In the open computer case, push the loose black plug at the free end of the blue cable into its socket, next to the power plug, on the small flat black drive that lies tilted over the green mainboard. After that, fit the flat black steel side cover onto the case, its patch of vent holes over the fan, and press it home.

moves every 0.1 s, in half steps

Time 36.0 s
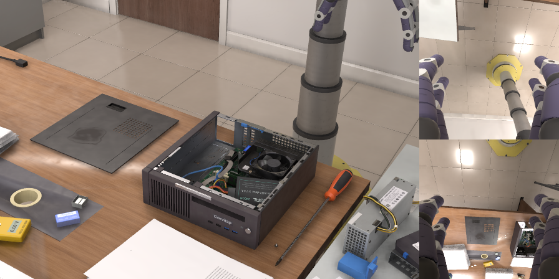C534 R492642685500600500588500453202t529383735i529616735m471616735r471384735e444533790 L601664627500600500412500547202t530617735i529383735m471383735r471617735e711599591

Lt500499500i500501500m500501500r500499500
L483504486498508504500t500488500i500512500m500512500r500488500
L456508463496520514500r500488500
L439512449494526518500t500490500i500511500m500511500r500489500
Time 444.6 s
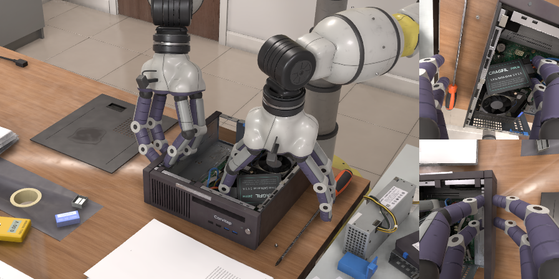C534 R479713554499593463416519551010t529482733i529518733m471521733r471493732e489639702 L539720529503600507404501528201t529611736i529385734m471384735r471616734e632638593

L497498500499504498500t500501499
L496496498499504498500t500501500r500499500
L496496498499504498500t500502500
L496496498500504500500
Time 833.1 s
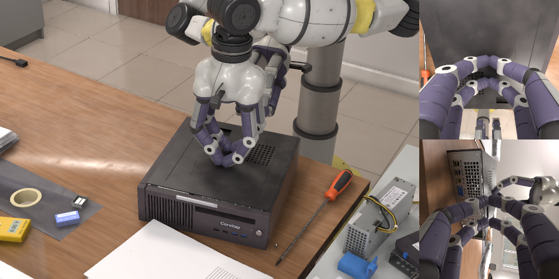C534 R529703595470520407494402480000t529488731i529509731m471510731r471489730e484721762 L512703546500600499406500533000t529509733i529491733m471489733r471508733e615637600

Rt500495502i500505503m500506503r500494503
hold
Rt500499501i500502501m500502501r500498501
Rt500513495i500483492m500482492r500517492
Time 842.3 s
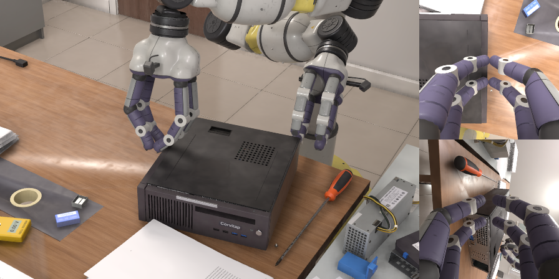C534 R562709572469538413488407464014t529480735i529520734m471520734r471480735e517711734 L474701554491596474405500532000t529512735i529489735m471486735r471511735e591632616

L496504501t500483491i500528486m500528487r500474487
Rr500501500 L496504501t500488494i500521490m500521491r500481491
L500504500t500495497i500511495m500511496r500490496
L502504499t500501500i500502499m500502499r500499499
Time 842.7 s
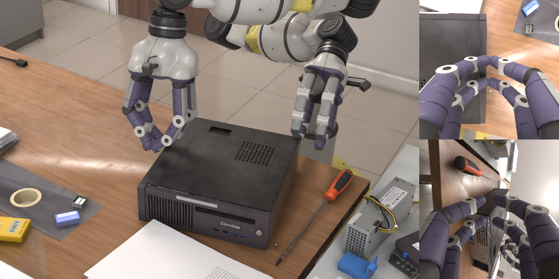C534 R562709572469538413488407464014t529480735i529520734m471520734r471480735e517711734 L473701554491596474405500532000t529511734i529491734m471489734r471509734e590632617

Lm500502499
L503502497t500500499r500499499
hold
Rr500501499 L504502499m500502499
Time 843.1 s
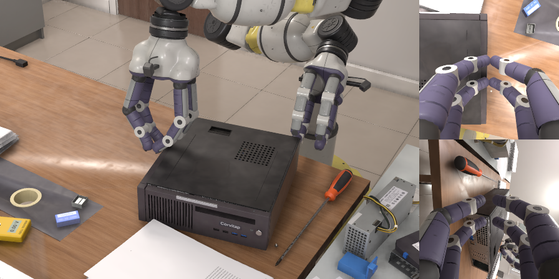C534 R562709572469538413488407464014t529480735i529520734m471520734r471481735e517711734 L473701554491596474405500532000t529514734i529491734m471489734r471511734e591632616

L504502499
hold
L503502497t500500501i500498501m500499501r500500501
Rr500501500
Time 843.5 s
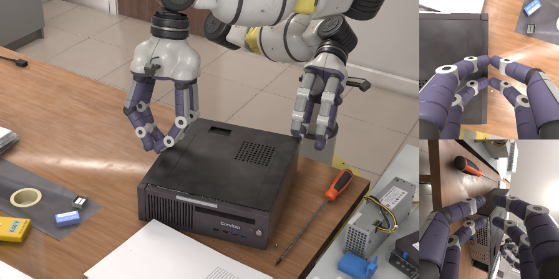C534 R562709572469538413488407464014t529480735i529520734m471520734r471480734e517711734 L474701554491596474405500532000t529514734i529490734m471489733r471512734e592632615

Lt500499500
Lt500497500
Li500501500m500499501
L502502499t500497500m500496501r500500499
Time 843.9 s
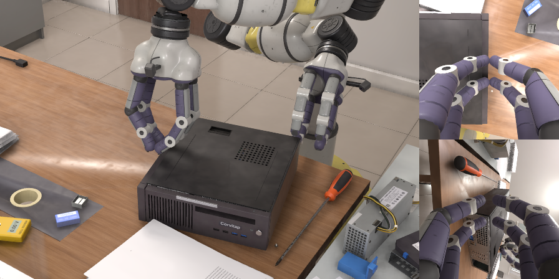C534 R562709572469538413488407464014t529480735i529520734m471520734r471480734e517711734 L474701554491596474405500532000t529512735i529489735m471489734r471513735e592632615

Lt500491496i500516493m500511495r500485493
L503504497t500481489i500532483m500527485r500469483
L503502497t500485492i500525487m500521489r500476488
L503502497t500492496i500515493m500512495r500486494
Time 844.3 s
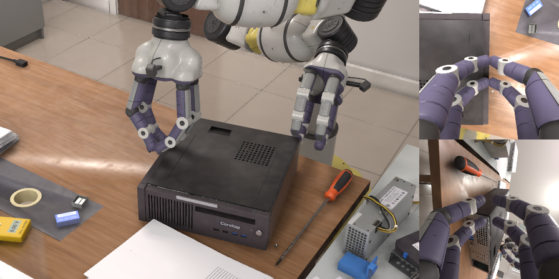C534 R562709572469538413488407464014t529480735i529520734m471520734r471480734e517711734 L475702553491596474405500532000t529511733i529491734m471490732r471510733e593633615

L504502499t500499499i500506497m500503499r500495498
Lt500502500i500501499m500498501r500500499
Lr500500499
hold
hold
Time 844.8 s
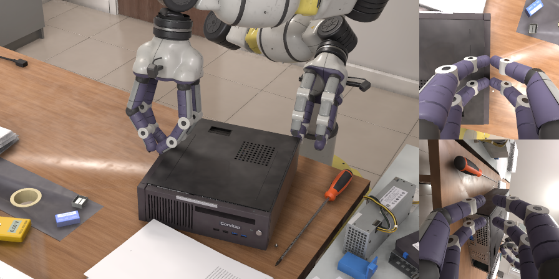C534 R562709572469538412488407464014t529480735i529520734m471520734r471480734e517711734 L475702553491596474405500532000t529514734i529490734m471490733r471512734e593633614

Rr500501501 L494502502
L490502503
L487502503
L490504503
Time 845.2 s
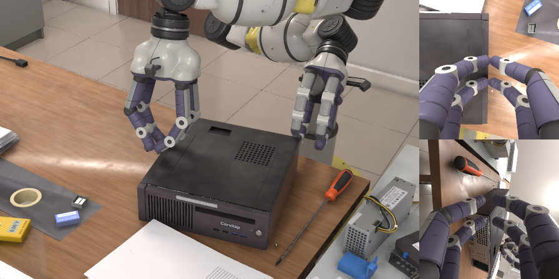C534 R562709572469537413488407464014t529480735i529520734m471520734r471480735e517711734 L474702554491596474405500532000t529514734i529490734m471488733r471512733e591632616

Rr500501500 L494506502r500498500
L496508501t500499500m500501500
L497510500i500503500r500498500
Lt500498499i500503499r500498499
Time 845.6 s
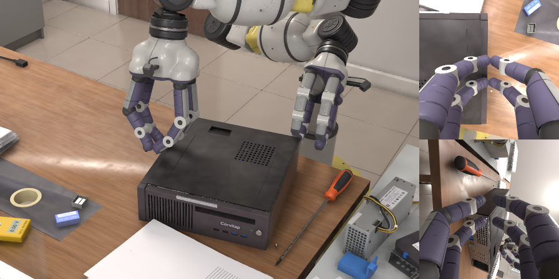C534 R562709572469537413488407464014t529480735i529520734m471520734r471480735e517711734 L474702554492596474405500532000t529514734i529490734m471488733r471511734e590632617

L500510500
L502510499m500501500r500497499
Rr500501499 L502510499m500501500
L502510499
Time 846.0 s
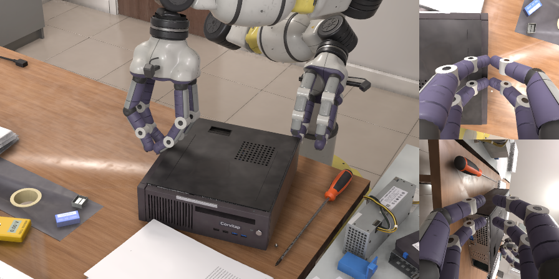C534 R562709572469538413488407464014t529480735i529520734m471520734r471480735e517711734 L474702554491596474405500532000t529513733i529491734m471489732r471512734e591632616

L504510499r500497499
hold
Lr500497499
L502508499
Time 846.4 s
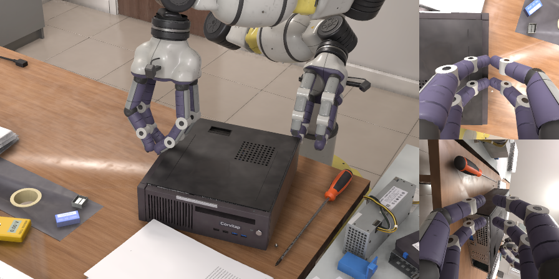C534 R562709572469537412488407464014t529480735i529520734m471520734r471480734e517711734 L474702553491596474405500532000t529513733i529491734m471491732r471512734e592632615

Lr500497499
hold
Lm500498502
R498500501491500502500
R497500505482500507500 Lr500497499
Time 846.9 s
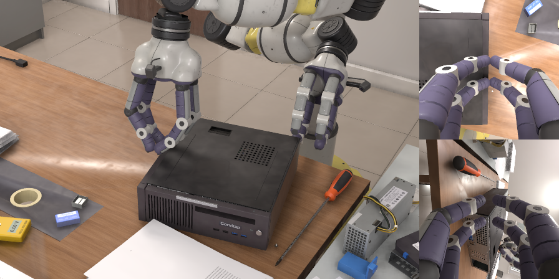C534 R562708573469534411489406468014t529480735i529520734m471520734r471480734e517712735 L475702553491596474405500532000t529513733i529491734m471491732r471513734e592632615

R496502508478498508500r500502500 Lm500497501
R496502511478498508500
R498502510478500508500e482514523
R496500508478500508500r500499500 Lr500497499
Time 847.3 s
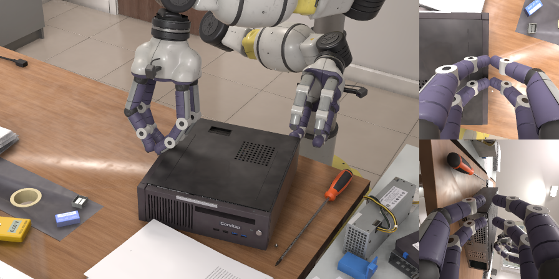C534 R561708574467517407495402483014t529480735i529520734m471520734r471481734e514716740 L474702553491596474405500532000t529513733i529491734m471491731r471513734e592632615

R498502507480500507500 L502508499
R498504507480500507500 Lt500498500
R497504505478498508500 Lm500497502
R494504505478498508500
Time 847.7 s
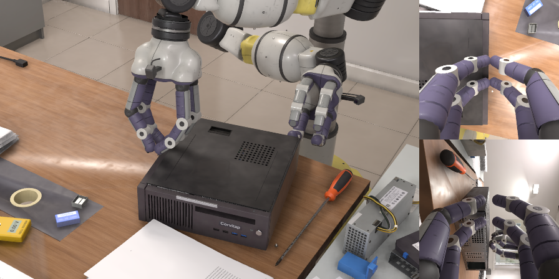C534 R560707576467501405500400499014t529480735i529520734m471520734r471480734e512718744 L475702553491596474405500532000t529513734i529491734m471491731r471513734e592633615

R495504504480500507500
R497502503482500507500 Lr500498499
R498502501488500505500
hold
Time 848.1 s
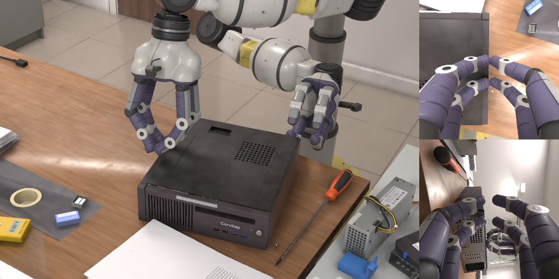C534 R560707576467489406504401510014t529480735i529520734m471520734r471480734e511719745 L475702553491596474405500532000t529513734i529491734m471491731r471513734e592633615

hold
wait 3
R499502498
hold
hold
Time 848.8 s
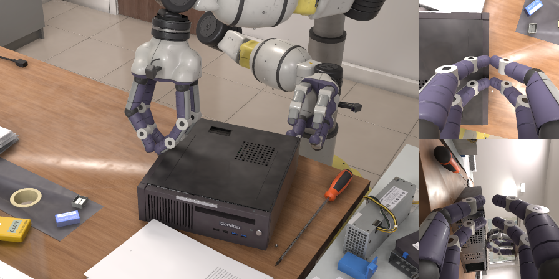C534 R560707576467489406504401510014t529480735i529520734m471520734r471480734e511719745 L475702553491596474405500532000t529513734i529491734m471491731r471513734e592633615

hold
R499500498
R499498496
R499498496
R499498496
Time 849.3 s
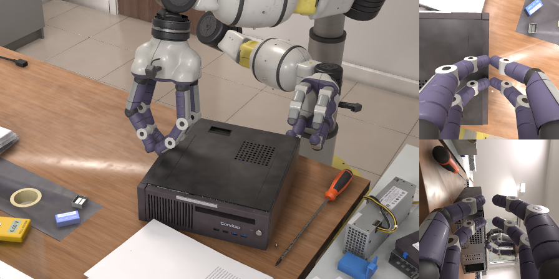C534 R560707576467489406504401510014t529480735i529520734m471520734r471481734e511719745 L475702553491596474405500532000t529513734i529491734m471491731r471513734e592632615

R497498497
R497498497
R499498496r500499501
R499498496
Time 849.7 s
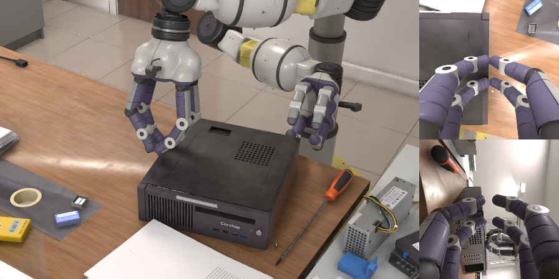C534 R559706575467489406503401510014t529480735i529520734m471520734r471481734e511719745 L475702553491596474405500532000t529513734i529491734m471491731r471513734e592633615

hold
R497500497
Rr500498501
Rr500497501
Rr500497502
hold
R499502498r500496502
R499504498
Re492496496
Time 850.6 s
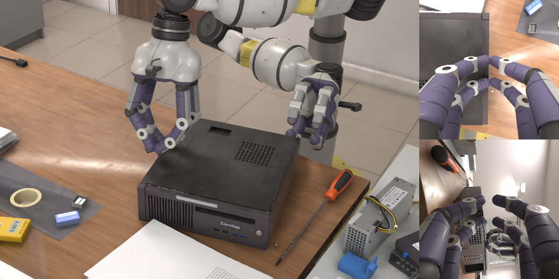C534 R559707575467489406503401510014t529480735i529520734m471520734r471482734e512719745 L475702553491596474405500532000t529513734i529491734m471491731r471513734e592633615

R497506497r500495502
hold
Rr500494502
R499506496r500493502
hold
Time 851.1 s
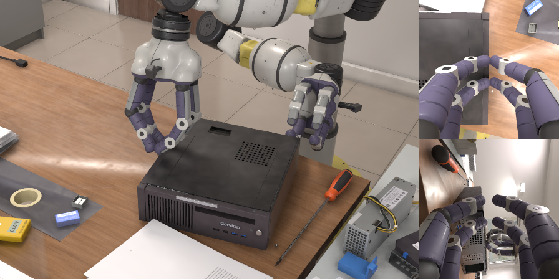C534 R559707575467489406504401510014t529480735i529520734m471520734r471483734e511718744 L475702553491596474405500532000t529513734i529491734m471491731r471513734e592633615

Rr500491503
hold
Rr500490503
Rr500489504
R499502498
R499500498500498500500r500488504
Rr500488504
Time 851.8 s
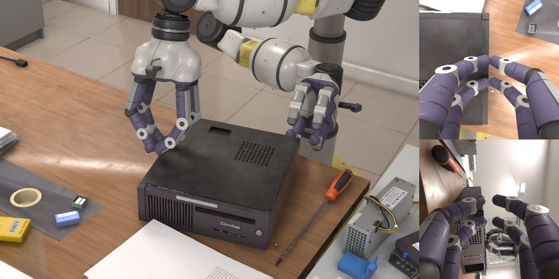C534 R559707575467489406504401510014t529480735i529520734m471520734r471482734e511718744 L475702553491596474405500532000t529513734i529491734m471491731r471513734e592633615

R499500496
hold
R499500496r500489504
R498500494
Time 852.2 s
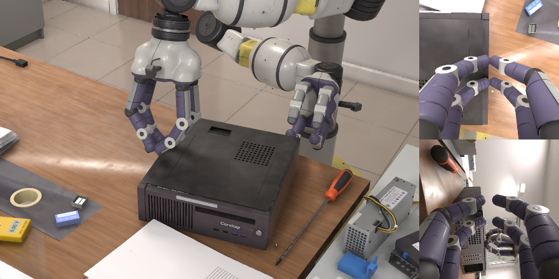C534 R559706575467489406504401510014t529480735i529520734m471520734r471480734e511718744 L475702553491596474405500532000t529513734i529491734m471491731r471513734e592633615

R498500494
R498498494
R498498494r500491503
R498498494
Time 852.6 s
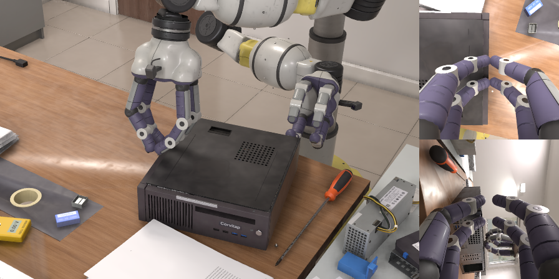C534 R559705575467490406504401510014t529480735i529520734m471520734r471478735e511718744 L475702553491596474405500532000t529513734i529491734m471491731r471513734e592633615

R498498494r500493503
hold
Rr500495502
Rr500496502
hold
Rr500497502 L500506500
R499502496r500498502 L500498497t500499499
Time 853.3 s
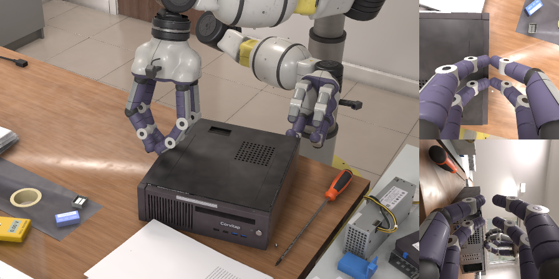C534 R560705576467490406504401510014t529480735i529520734m471520734r471477735e511718744 L475702553491596474405500532000t529513734i529491734m471491731r471513734e592633615

R499504498 L499488493
R498506501r500498501 L506482479497500500500r500497499
R500508503r500498501 L513482466494500502500
R503510503 L521488454493500504500m500501500r500498499
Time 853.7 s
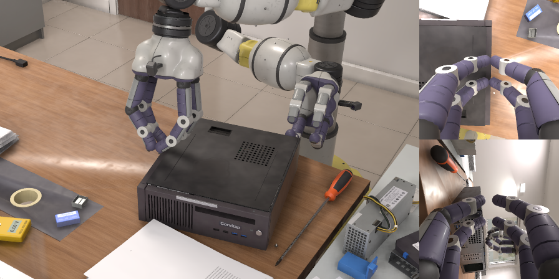C534 R559706576468489406504401510014t529480735i529520734m471520734r471478736e510719745 L476699549491596472405500532000t529514734i529491734m471488733r471512734e593631614

R503510503r500499500 L525492448493500504500r500498499
R500508503 L527492441493500504500
R498508501r500501499 L531494435490500503500
Rr500502499 L535496429488500505500
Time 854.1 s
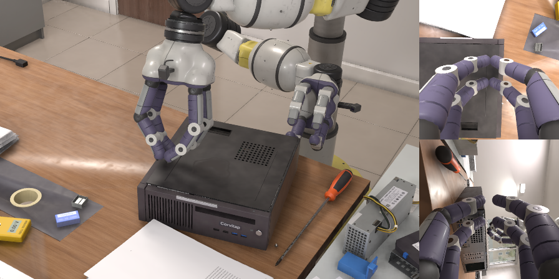C534 R560708577468489406504401510014t529480735i529520734m471520734r471478736e510719746 L482697536489594466405500532000t529514734i529491734m471488733r471511733e600631609

Rr500502499 L536498428488500505500m500502500r500498500
L536498428488500505500e539514475
L535498429488500505500r500497499
L531500435490500503500t500498500m500502499r500497499
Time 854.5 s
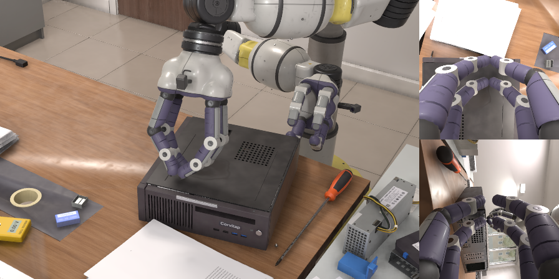C534 R560708576468489406504401510014t529480735i529520734m471520734r471479735e510719746 L490696520486590459405500532000t529514734i529491734m471488734r471511734e608632604

L528502440490500503500
L525504445491500505500
L523506452493500504500
L516510463
